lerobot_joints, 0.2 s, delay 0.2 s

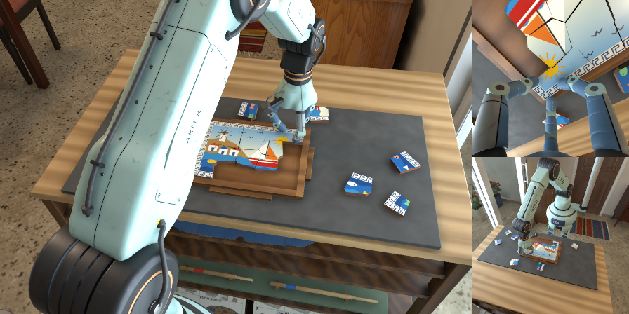R joints 12 42 88 1 46 -39, 524 -115 46, -5 0 -100, 89 45 -4, 35, tips 0 -30 146, 19 11 144, -21 14 145. Torso joints 280. Base. Camera -158 -209 718, 63 22 -75, 28 -96 -5
{"j1.pos": 11.7, "j2.pos": 41.5, "j3.pos": 87.9, "j4.pos": 1.5, "j5.pos": 45.8, "j6.pos": -39.2, "grip.pos": 25, "thumb_x.pos": 0.0, "thumb_y.pos": -29.6, "thumb_z.pos": 145.8, "index_x.pos": 19.2, "index_y.pos": 10.9, "index_z.pos": 144.3, "middle_x.pos": -20.7, "middle_y.pos": 14.0, "middle_z.pos": 144.7, "t1.pos": 279.9, "forward.pos": 0.0, "left.pos": 0.0, "turn_left.pos": 0.0}

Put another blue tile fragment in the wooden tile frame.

{"j1.pos": 11.7, "j2.pos": 41.2, "j3.pos": 87.9, "j4.pos": 1.5, "j5.pos": 46.0, "j6.pos": -39.2, "grip.pos": 40, "thumb_x.pos": 0.0, "thumb_y.pos": -37.9, "thumb_z.pos": 146.5, "index_x.pos": 32.4, "index_y.pos": 18.6, "index_z.pos": 146.5, "middle_x.pos": -32.7, "middle_y.pos": 18.8, "middle_z.pos": 146.8, "t1.pos": 279.9, "forward.pos": 0.0, "left.pos": 0.0, "turn_left.pos": 0.0}
